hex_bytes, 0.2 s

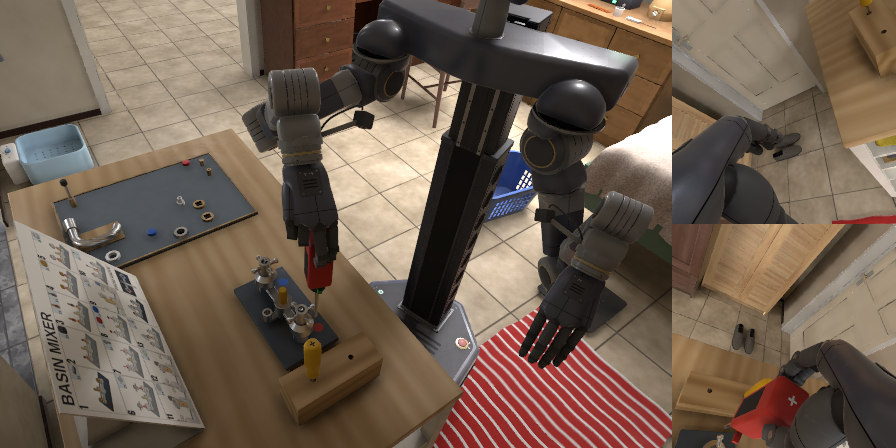R -5 522 488, -1 100 0, 25 0 -97, 36, tips 15 21 124, 24 71 125, 7 71 125, -10 43 56, -22 42 51. L 392 677 442, 0 100 0, 62 0 78, 96, tips 15 12 123, 21 -106 124, 4 -106 125, -13 -107 122, -28 -104 102. Base. Camera 1693, 3 70 72, 100 -4 0

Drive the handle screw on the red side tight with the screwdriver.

7146D77F37F5806939C85800800800800800800800800800800800800800800800800800800800800800000800800800800800800800800800800800800800800800800800800
